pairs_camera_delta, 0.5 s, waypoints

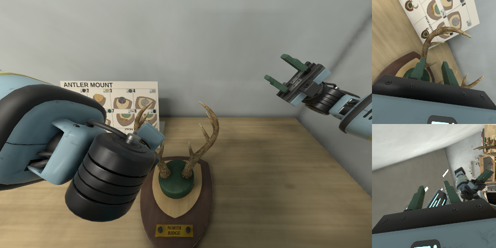R 249 -149 361, -89 -37 -28, -46 74 48, 48. L -109 51 358, -14 -2 99, 66 -75 8, 40. Base. Head 0 42. Camera 1369, 0 -74 -67

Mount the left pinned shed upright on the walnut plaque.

done
